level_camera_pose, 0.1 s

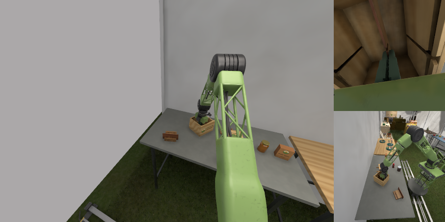R 301 733 857, 0 100 0, 51 0 -86, 3. Base. Camera 775, 0 54 84, 100 0 0
R575683464500600500551500414003 B500500500

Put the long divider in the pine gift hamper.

R575683464500600500551500414013
